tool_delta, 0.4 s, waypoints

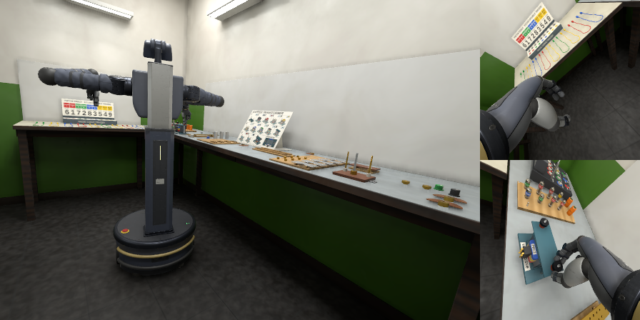R -506 97 2060, 0 100 2, -6 -2 100, 21, tips 15 27 125, 24 62 126, 6 63 125, -10 40 66, -22 39 60. L -1063 -2 1671, 0 100 0, 54 0 -84, 42, tips 15 -18 125, 24 -75 125, 6 -76 125, -10 -40 66, -21 -39 59. Base. Camera 1025, 2 19 98, 100 -8 0

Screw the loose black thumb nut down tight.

R500500500501500518480t506543479i497479490m499481490r500500495l501501495 L500500500500500500499t500500500i500500500m500500500l500500500 B500500500
